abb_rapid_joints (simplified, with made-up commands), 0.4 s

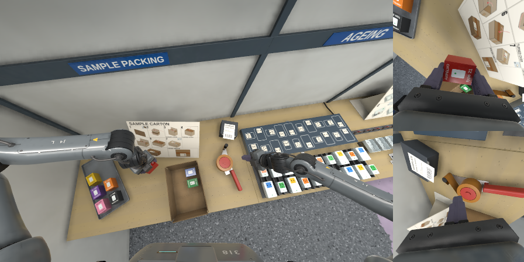R joints 37 75 -79 116 -28 -13 -6, 372 -276 982, 30 41 -86, -82 -34 -45, 0. L joints 91 50 -119 130 -70 -19 36, 317 241 1060, 2 5 -100, 75 -67 -2, 63. Torso joints 623. Base. Head 0 67. Camera 218 0 1732, 39 0 -92, 0 -100 0
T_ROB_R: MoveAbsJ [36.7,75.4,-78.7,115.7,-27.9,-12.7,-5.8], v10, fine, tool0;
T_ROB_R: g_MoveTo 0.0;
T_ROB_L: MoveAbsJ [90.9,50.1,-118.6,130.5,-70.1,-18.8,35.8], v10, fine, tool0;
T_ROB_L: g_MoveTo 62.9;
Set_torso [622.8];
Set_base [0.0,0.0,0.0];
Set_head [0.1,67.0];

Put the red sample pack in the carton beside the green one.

T_ROB_R: MoveAbsJ [36.8,75.4,-78.7,115.8,-27.9,-12.7,-5.8], v10, fine, tool0;
T_ROB_L: MoveAbsJ [86.5,27.7,-115.8,132.0,-72.6,-21.0,39.6], v400, fine, tool0;
T_ROB_L: g_MoveTo 56.8;
Set_base [-0.1,-0.1,0.0];
